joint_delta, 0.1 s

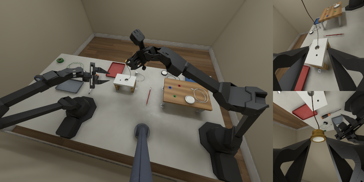R joints 69 28 49 -1 46 4, 295 143 1098, 31 78 -55, -92 39 4, 34. L joints 19 -50 153 66 41 69, 244 276 988, 44 -79 -44, -86 -22 -46, 42. Camera -93 15 1434, 52 11 -85, 22 -98 0

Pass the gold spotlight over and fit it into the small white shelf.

R500510504500486500490 L500500500500500500499
